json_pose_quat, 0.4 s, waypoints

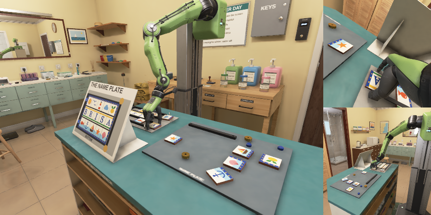R 73 -613 20, 6 0 -100, -3 -100 0, 43, tips 15 7 124, 16 88 125, 6 43 69, -10 42 61. Base. Camera 622 -1161 367, -63 71 -32, 75 66 -3
{"arm": {"position": [0.073, -0.613, 0.020], "rotation": [0.001, 0.999, -0.014, 0.031], "gripper": 0.043, "thumb": [0.015, 0.007, 0.124], "index": [0.016, 0.088, 0.125], "middle": [0.006, 0.043, 0.069], "ring": [-0.010, 0.042, 0.061]}, "base": [0.000, 0.000, 0.000]}

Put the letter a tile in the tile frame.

{"arm": {"position": [0.072, -0.613, 0.036], "rotation": [0.011, 0.999, -0.018, 0.024], "thumb": [0.014, 0.007, 0.124], "index": [0.015, 0.086, 0.125], "middle": [0.006, 0.043, 0.074], "ring": [-0.010, 0.040, 0.066]}}
